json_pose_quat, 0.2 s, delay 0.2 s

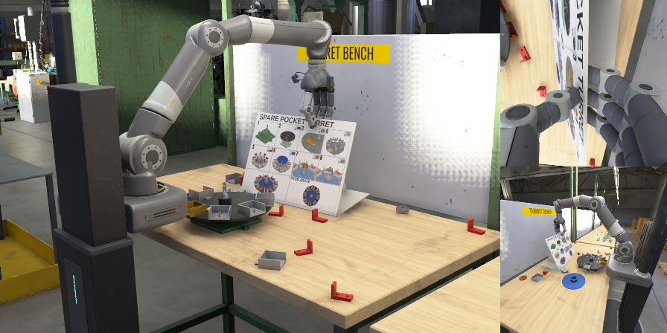R 684 -77 1135, -4 0 -100, 100 5 -4, 0, tips 0 -15 174, 30 5 177, 0 7 177, -30 8 178. Base. Camera -743 -1428 1450, 63 74 -23, 76 -65 -3
{"arm": {"position": [0.684, -0.077, 1.135], "rotation": [0.014, -0.688, -0.725, 0.012], "gripper": 0.000, "thumb": [0.000, -0.015, 0.174], "index": [0.030, 0.005, 0.177], "middle": [0.000, 0.007, 0.177], "ring": [-0.030, 0.008, 0.178]}, "base": [0.000, 0.000, 0.000]}

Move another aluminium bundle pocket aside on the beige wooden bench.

{"arm": {"position": [0.720, -0.076, 1.122], "rotation": [0.012, -0.688, -0.725, 0.010], "thumb": [0.000, -0.007, 0.171], "index": [0.030, -0.001, 0.174], "middle": [0.000, 0.000, 0.174], "ring": [-0.030, 0.002, 0.176]}}
